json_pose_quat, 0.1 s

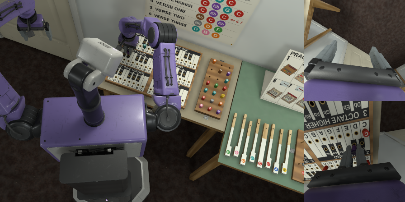R 564 -136 62, 0 0 -100, 41 91 0, 15. L 521 271 254, 0 0 -100, 0 100 0, 94. Base. Camera -269 -92 1290, 40 -11 -91, -8 -99 8
{"right": {"position": [0.564, -0.136, 0.062], "rotation": [0.001, -0.208, -0.978, 0.000], "gripper": 0.015}, "left": {"position": [0.521, 0.271, 0.254], "rotation": [0.001, 0.000, 1.000, 0.000], "gripper": 0.094}, "base": [0.000, 0.000, 0.000]}

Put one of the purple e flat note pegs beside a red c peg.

{"right": {"position": [0.564, -0.136, 0.061], "rotation": [-0.001, -0.208, -0.978, 0.000], "gripper": 0.008}}
